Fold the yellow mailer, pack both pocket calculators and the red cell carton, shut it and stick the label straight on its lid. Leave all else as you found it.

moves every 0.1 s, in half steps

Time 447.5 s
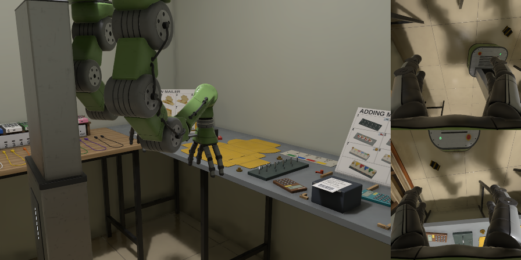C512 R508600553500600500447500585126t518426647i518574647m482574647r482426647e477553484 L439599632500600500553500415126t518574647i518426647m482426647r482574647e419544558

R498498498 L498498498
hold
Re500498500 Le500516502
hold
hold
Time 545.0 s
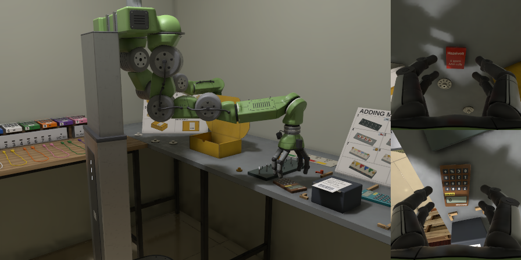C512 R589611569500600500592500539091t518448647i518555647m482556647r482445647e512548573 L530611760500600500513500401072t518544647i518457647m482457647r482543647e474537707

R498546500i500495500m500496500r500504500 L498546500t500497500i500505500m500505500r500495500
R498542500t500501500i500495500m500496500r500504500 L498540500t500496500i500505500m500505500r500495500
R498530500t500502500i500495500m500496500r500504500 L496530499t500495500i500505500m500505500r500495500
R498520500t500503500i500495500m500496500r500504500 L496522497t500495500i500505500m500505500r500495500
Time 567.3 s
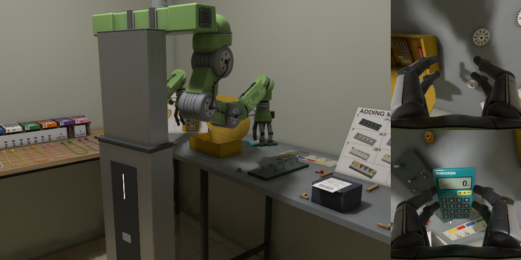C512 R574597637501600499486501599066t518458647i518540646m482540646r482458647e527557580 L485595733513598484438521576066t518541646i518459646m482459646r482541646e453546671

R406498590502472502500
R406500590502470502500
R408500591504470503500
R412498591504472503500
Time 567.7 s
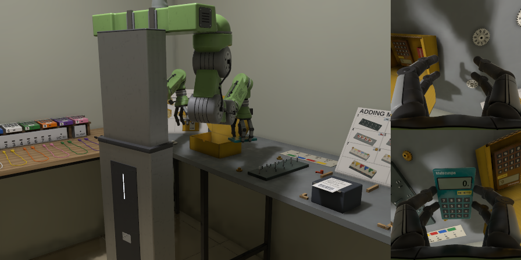C512 R552597658500600499463501593066t518458647i518540646m482540646r482458647e525555589 L485595733513598484438521576066t518541646i518459646m482459646r482541646e453546671

R416498592502474500500
R421498590502474500500
R427498587502474502500
R447500579502478502500
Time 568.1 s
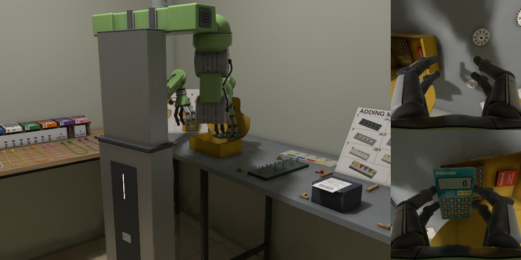C512 R534597677500600499446501584066t518458647i518540646m482540646r482458647e522552604 L485595733513598484438521576066t518541646i518459646m482459646r482541646e453546670

R467504566504482501500
R484514548504486501500
R497530530504492501500
R502556514502496500500
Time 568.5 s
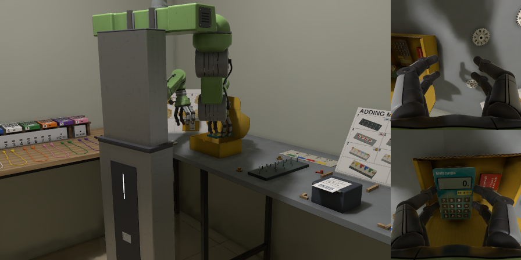C512 R530601689500600499437500578066t518458647i518540646m482540646r482458647e521551613 L485595733513598484438521576066t518541646i518459646m482459646r482541646e453546670

R501574504
R500570500
R500556498
R501534496
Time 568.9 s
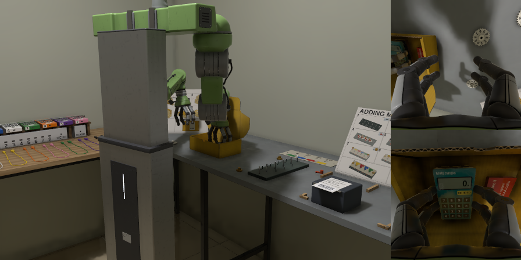C512 R530614689500600499437500578066t518458647i518540646m482540646r482458647e521558613 L485595733513598484438521576066t518541646i518459646m482459646r482541646e453546670

R499518496
hold
R500502498
hold
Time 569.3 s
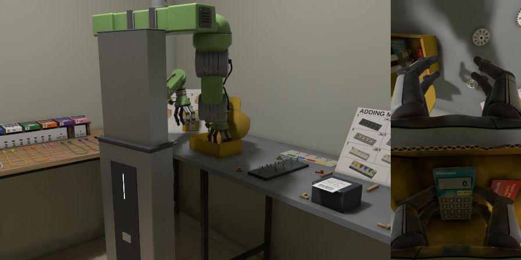C512 R530618689500600500437500577066t518458647i518540646m482540646r482458647e521559613 L485595733513598484438521576066t518541646i518459646m482459646r482541646e453546670

hold
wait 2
R501498496
R501498494
hold
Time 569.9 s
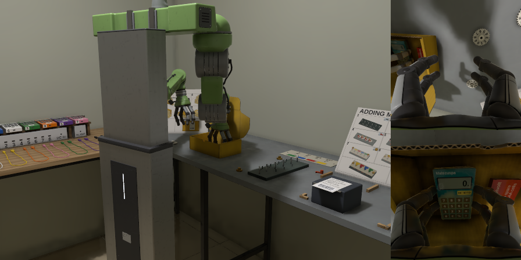C512 R530618689500600500437500578066t518458647i518540646m482540646r482458647e521559612 L485595733513598484438521576066t518541646i518459646m482459646r482541646e453546670

hold
hold
Rt500509499i500486498m500486498r500514498 L498498486509490509500
R501494496t500501500i500499500m500499500r500501500 L496498473516478517500
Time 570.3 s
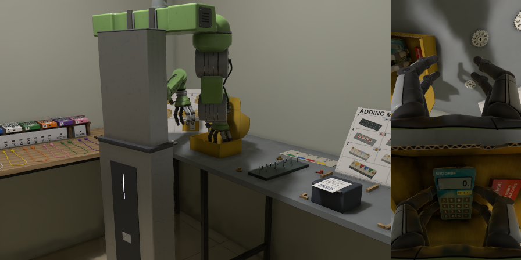C512 R530618689500600500437500578067t518457647i518540646m482540646r482458647e521559612 L485595732511598486435518574066t518541646i518459646m482459646r482541646e453547669

R501466496t500499500i500501500m500501500r500499500 L498498465519474519500
R501436496t500499500i500501500m500501500r500499500 L497496469519476517500
R503418494t500498500i500501500m500501500r500498500 L499496482512484512500
R506416489500498500500t500498500i500502500m500502500r500498500e504470503 L499498492
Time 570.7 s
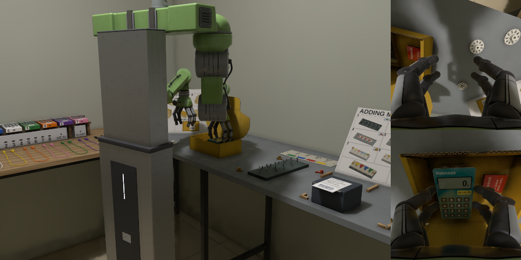C512 R530604688500600501437499577072t518455647i518542646m482543647r482455647e521554612 L484594727500600500422500563066t518541646i518459646m482459646r482541646e453551659

R514436476500496500500t500493500i500509500m500509500r500493500 L500500498
R522462461498496500500i500510500m500509500r500493500
R545480436498492500500i500507500m500507500
R565486413498488500500
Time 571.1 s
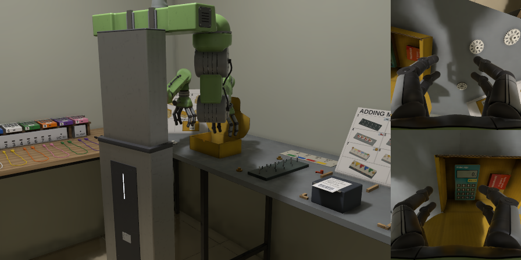C512 R538596679500600501433500574087t518448647i518551647m482551647r482448647e523553606 L484595728500600499422500563066t518541646i518459646m482459646r482541646e453550659

R579490401498488502500
R585492398498488502500
R587494401498486500500
R582496404498486500500
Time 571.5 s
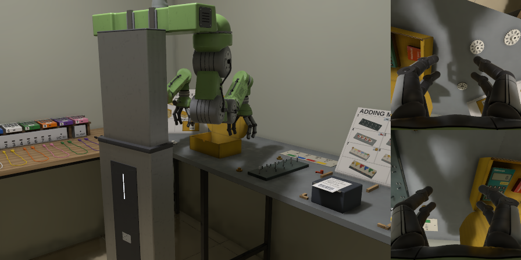C512 R556594658500600501426499567088t518448647i518552647m482552647r482448647e526555592 L484594727500600500422500563066t518541646i518459646m482459646r482541646e453550659

R570496418498488500500
R555496434498492500500
R533498461
hold
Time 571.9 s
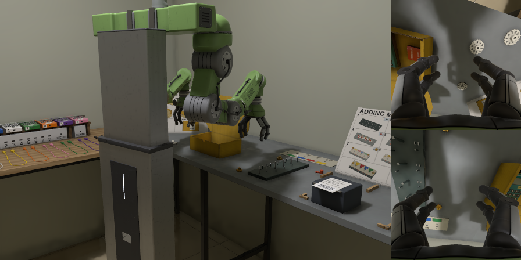C512 R566594647499600501423499563088t518448647i518552647m482552647r482448647e528556585 L484594727500600500422500563066t518541646i518459646m482459646r482541646e453550659

hold
R498500498
hold
B496505497
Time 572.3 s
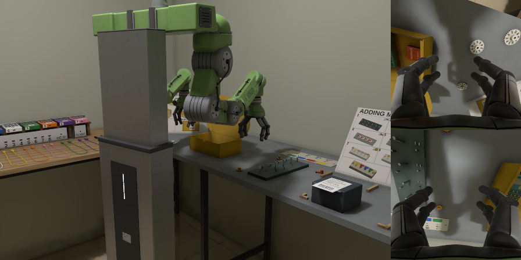C512 R566594647499600500423499564088t518448647i518552647m482552647r482448647e528555585 L484595727500600500423500563066t518541646i518459646m482459646r482541646e453550659

B490514493
B482524488
B475532484
B470540480
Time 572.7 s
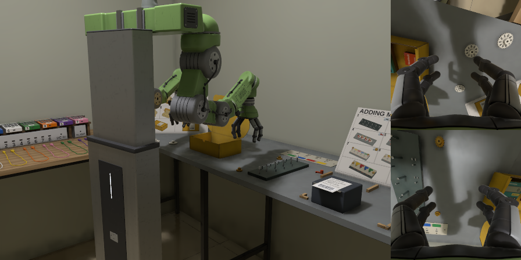C512 R558594644499600500425499566088t518448647i518552647m482552647r482448647e516555583 L478595727499600500425500566066t518541646i518459646m482459646r482541646e444550659

B466546477
B463550475
B462552474
B462552474
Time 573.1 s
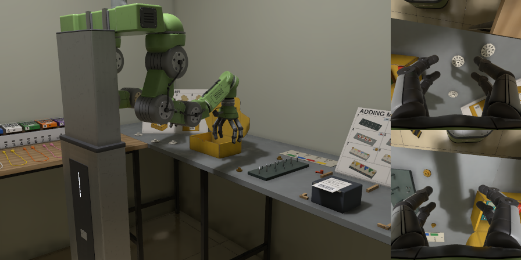C512 R535594639500600501430499571088t518448647i518552647m482552647r482448647e491555581 L462594727500600500430500571066t518541646i518459646m482459646r482541646e424550662

B463550475
B466546477
B471540480
B476532484
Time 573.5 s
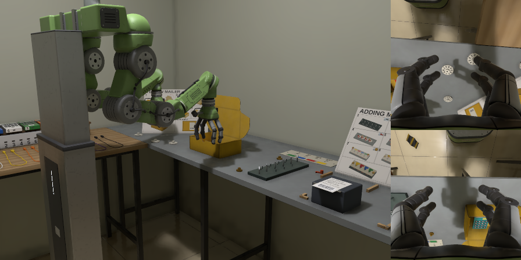C512 R514594635500600500435500576088t518448647i518552647m482552647r482448647e466555580 L447594728500600500435500576066t518541646i518459646m482459646r482541646e406550667

R505502497500498500500 B482524488
B489514492
R505502497500500500500
hold
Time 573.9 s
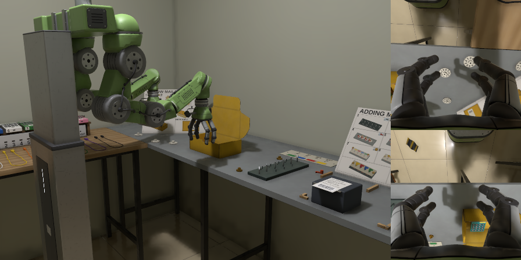C512 R507594634500600500437500577088t518448647i518552647m482552647r482448647e457556580 L442594729500600500437500577066t518541646i518459646m482459646r482541646e399550668

hold
hold
hold
hold
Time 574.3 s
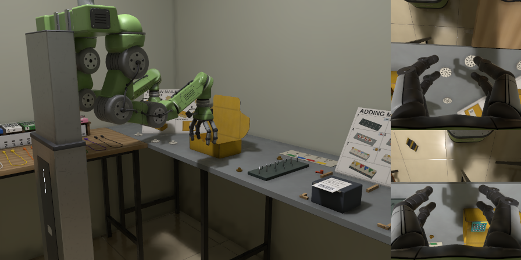C512 R508594634500600500437500577088t518448647i518552647m482552647r482448647e458556580 L443595729500600500437500577066t518541646i518459646m482459646r482541646e399550668

hold
hold
hold
R504488513508510499500 L522492504497488491500
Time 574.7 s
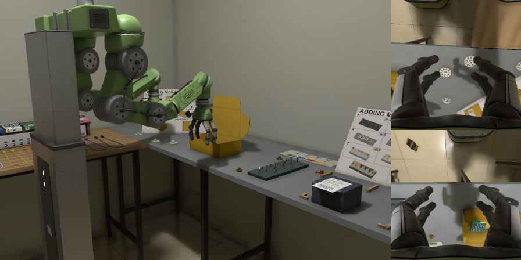C512 R508594634500600501437499578088t518448647i518552647m482552647r482448647e457556580 L444594729500600499436501577066t518541646i518459646m482459646r482541646e399550668

R505476529519522497500 L545482511493476481500
R507466544529534497500 L566476517490466472500
R509460554535542496500 L580472519489460466500
R510454560537546496500 L588468522488456462500
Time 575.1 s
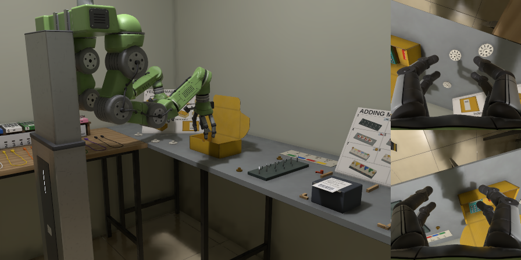C512 R509587644504598519456485589088t518448647i518552647m482552647r482448647e458556580 L457590732519598495422518560066t518541646i518459646m482459646r482541646e402547674

R510454560537546496500 L590468523488454460500
R510452560539546494500 L590470521488452460500
R510454562539546494500 L590470521488452460500
R510454562539546494500 L592468523488452460500
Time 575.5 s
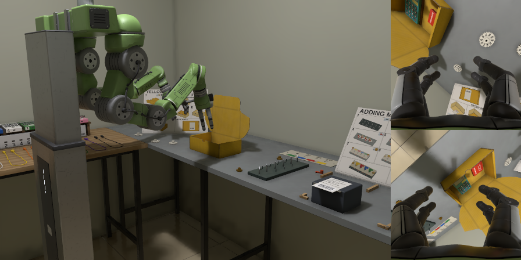C512 R512578658517590541487461591088t518448647i518552647m482552647r482448647e457558581 L477584738547588498415545528066t518541646i518459646m482459646r482541646e405546677

R510454562539546494500 L589468527488452460500
R512456561539548494500 L586470532488454460500
R517456559539548494500 L579470535488456462500
R525454557540546492500 L566476533491462466500
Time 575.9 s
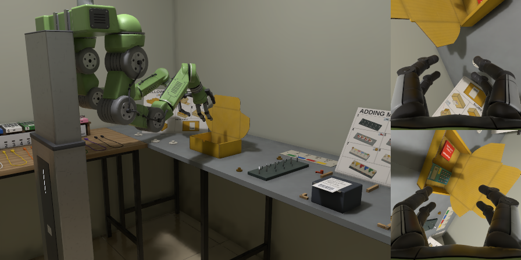C512 R516566674540573556519434573088t518448647i518552647m482552647r482448647e455561584 L498576747569571512429570493066t518541646i518459646m482459646r482541646e408548679

R532454552540546492500 L550482526494470473500
R535456546539546494500 L528488515499482484500
R538460541537544494500
R535464534532536493500 L498498498
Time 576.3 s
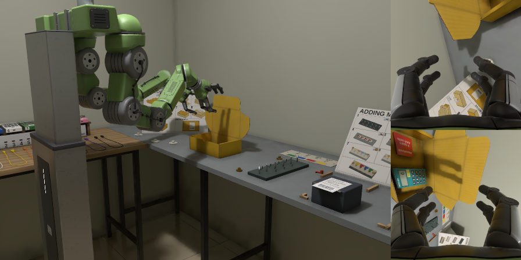C512 R525557685560556557536417543088t518448647i518552647m482552647r482448647e455562590 L504575750574564519438577484066t518541646i518459646m482459646r482541646e410549679

R526472527525528494500
R514484512515516496500 L498498498500500500500
R504494503504506499500
R501500496
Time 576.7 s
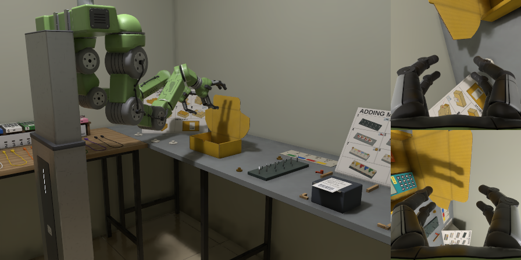C512 R528554688567550555539413532088t518448647i518552647m482552647r482448647e456561593 L504575750574564519438577484066t518541646i518459646m482459646r482541646e410549679

hold
hold
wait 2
L501498496
hold
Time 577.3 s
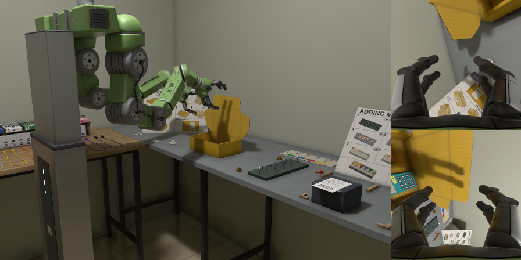C512 R528554688567550555539413532088t518448647i518552647m482552647r482448647e456562593 L504575750574564519438577484066t518541646i518459646m482459646r482541646e410549679

hold
hold
R513480508t500507500i500494500m500495500r500506500e510478514 L499498496t500495500i500505500m500505500r500495500e500490500
R531460521t500513500i500489500m500489500r500511500 L497498495
R549444536t500512500i500488500m500488500r500512500 Lt500495500i500505500m500505500r500495500
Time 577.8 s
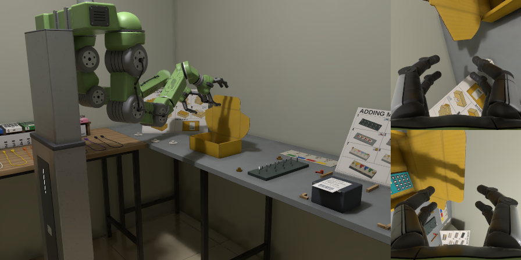C512 R531550690567550555539413532076t518455647i518546647m482547647r482453647e458557596 L503574750574564519438577484059t518537646i518462646m482462646r482538646e410548679

R561444546i500488500m500488500r500512500 L498502498t500495500i500505500m500505500r500495500
R565450547i500489500m500488500r500512500 Lt500495500i500505500m500505500r500495500
R560466542t500504500i500495500m500495500r500505500 L498498498t500498500i500503500m500503500r500497500
R549484534t500505500i500495500m500495500r500505500 L497498495t500493499i500511498m500511498r500489498
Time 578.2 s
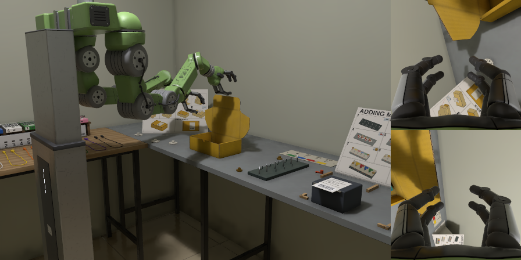C512 R544541701567551554539414532056t518462647i518534647m482534647r482466647e468546608 L503575750574564519438576484049t518532646i518467647m482467647r482533646e409548678

R536500526t500505500 Lt500498500i500502500m500502500r500498500
R520514513t500501500i500499500m500499500r500501500 Lt500493499i500509499m500509499r500491499
R508520503t500505499i500492499m500492499r500508499 L497498495t500502501i500496501m500496501r500504501
R500514498t500502500i500499500m500499500r500501500 Lr500504501
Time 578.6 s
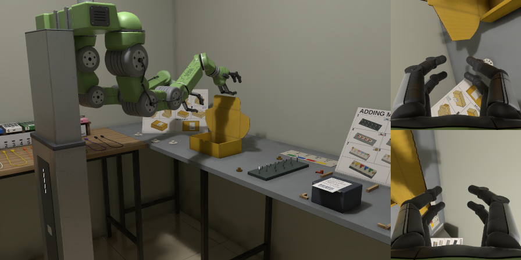C512 R549542705567550555539414532049t518467647i518532647m482532647r482468647e471544611 L503575750574564519438577484037t518527646i518474646m482474646r482526646e409549678

Rt500504499i500495499m500495499r500505499 Li500495501
Rt500500501i500503500m500503500r500497500 Lm500498500
R500500498
R500502498
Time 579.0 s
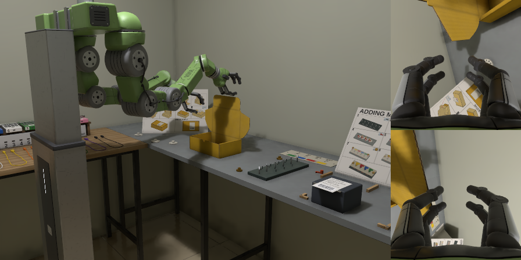C512 R549544705567550555539413532043t518470647i518529646m482529646r482471646e471545611 L503575750574564519438577484045t518530647i518469647m482469647r482531647e409549678

R498508498
R497516495t500500499
R491514491
R486508486
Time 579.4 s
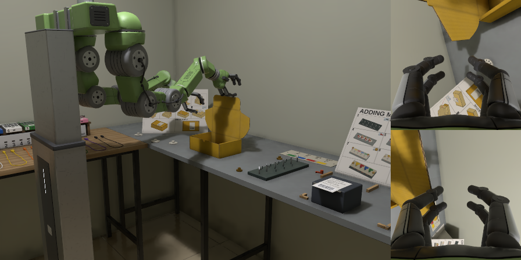C512 R549546705567550555538413532046t518469646i518531646m482531646r482473646e470547610 L503575750574564519438577484046t518531647i518469647m482469646r482531647e409549678

R482508483r500495501
R482510483r500494501
R481514481r500492501
R479518480r500490502
